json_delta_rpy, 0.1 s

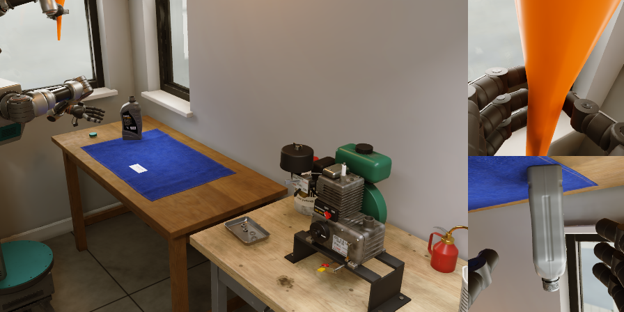R 631 -38 129, 63 -69 -34, 74 68 0, 89, tips 0 -54 145, 23 52 147, 0 52 147, -23 52 147. L 618 201 680, 68 68 -28, 71 -71 0, 25, tips 0 22 144, 23 -23 146, 0 -21 146, -23 -21 146. Base. Camera -1013 -2301 1060, 72 57 -40, 62 -78 0

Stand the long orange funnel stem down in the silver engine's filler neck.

{"right": {"grip": 0.71}, "left": {"grip": 0.08}, "base": {"forward": -0.2, "left": -0.7, "turn_left": 0.0}}
